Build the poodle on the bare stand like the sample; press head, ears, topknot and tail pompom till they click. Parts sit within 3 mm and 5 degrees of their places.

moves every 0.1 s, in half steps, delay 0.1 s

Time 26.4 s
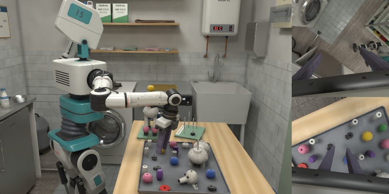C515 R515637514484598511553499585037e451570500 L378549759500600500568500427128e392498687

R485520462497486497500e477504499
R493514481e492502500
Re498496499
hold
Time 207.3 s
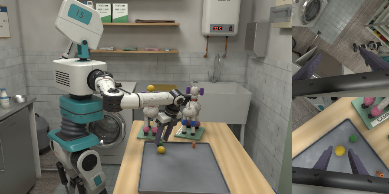C515 R518638550477594526575500566053e465571502 L377549759500600500568500427128e391498687

R502500501
R502502501
R501518503
R499534504e502506501
R499546504e502506501
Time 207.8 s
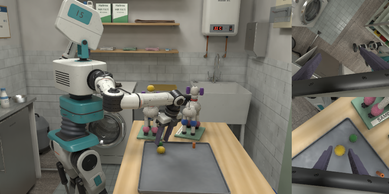C515 R518641550477594526575500566053e466572502 L377549759500600500568500427128e391498687

R499552502e504504501
R500544500e504502501
R500530500e502502501
R500514500e500502500
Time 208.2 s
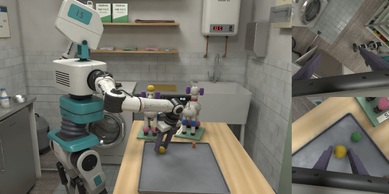C515 R518651551477594526575500566053e467572503 L377549759500600500568500427128e391498687

hold
hold
R500500500500500500474
hold
hold
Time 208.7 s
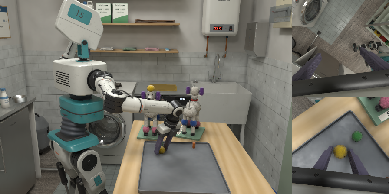C515 R518652551477594526575500566053e467573503 L377549759500600500568500427128e391498687

hold
hold
hold
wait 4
R500476500
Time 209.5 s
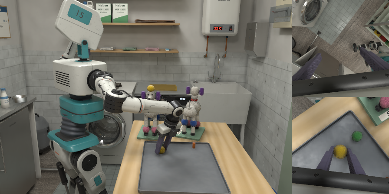C515 R518652551477594526575500566042e467573503 L377549759500600500568500427128e391498687

R502448501
R503426503498508499500e489496496
R508414509496516499500e490500497
R525410529496528499500e513500504
